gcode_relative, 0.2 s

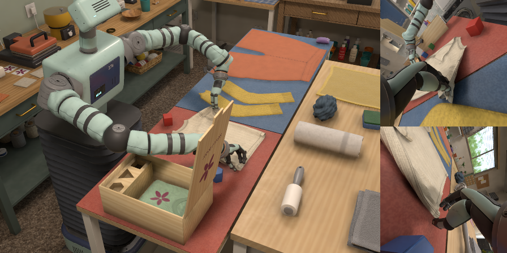R 682 -16 23, 36 9 -93, 19 97 16, 31, tips 13 18 104, 18 61 105, 3 61 106. L 453 280 39, 3 -10 -99, -25 96 -10, 0, tips 12 -35 106, 18 -43 106, 3 -41 106. Base. Camera 1076 -1083 1004, -39 71 -58, 89 46 -3

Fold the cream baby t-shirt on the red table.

T1 G91 G1 X-0.3 Y-1.1 Z5.1 A0.0 B0.0 C0.0 S30.6
T2 G91 G1 X0.0 Y0.0 Z0.0 A0.0 B0.0 C0.0 S0.4
